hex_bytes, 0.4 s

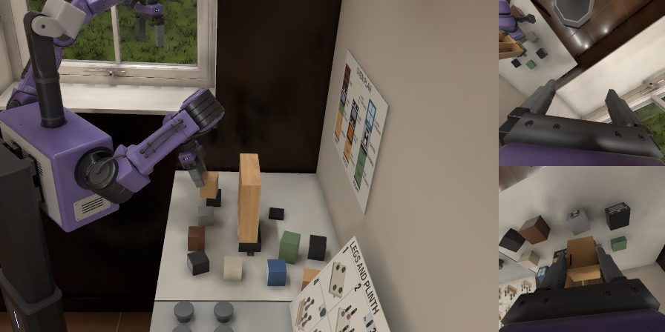R -114 890 1386, 39 92 -5, 12 1 99, 56. L -319 504 1676, 0 100 0, -72 0 69, 94. Base. Camera 1069, 3 51 86, 100 -5 0

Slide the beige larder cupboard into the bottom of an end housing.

694857B2A7DD8067D9835800800800800800800000800800800
